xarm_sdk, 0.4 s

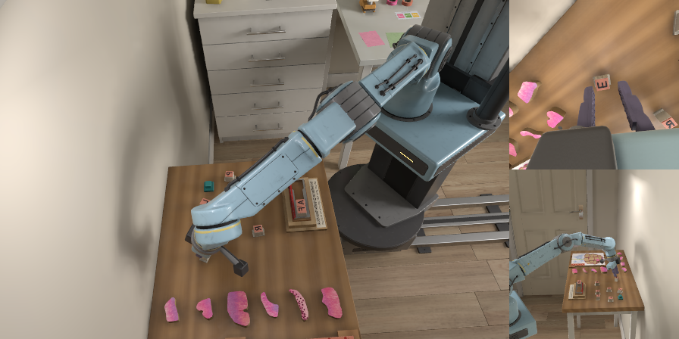R 795 51 54, 18 -29 -94, -85 -53 0, 32. Base. Camera 875 426 809, -33 -52 -79, -81 58 -4
arm.set_servo_cartesian([795.5, 50.7, 54.4, 179.8, -19.7, -58.0])
arm.set_gripper_position(378)
base.move(0.0, 0.0, 0.0)

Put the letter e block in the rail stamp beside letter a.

arm.set_servo_cartesian([796.8, 51.1, 43.8, 179.8, -19.7, -58.0])
base.move(0.0, 0.1, 0.0)
